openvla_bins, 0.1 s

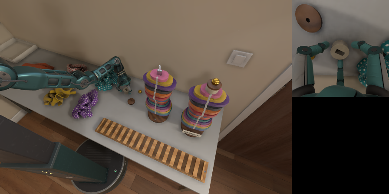R -153 -59 1105, 5 58 81, -64 -61 47, 68, tips 0 -42 153, 36 21 152, -37 21 153. Base. Camera 1692, -6 -57 -82

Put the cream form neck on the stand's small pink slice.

128 128 128 128 128 128 117 128 128 128 128 128 128 128 128 128 128 128 128
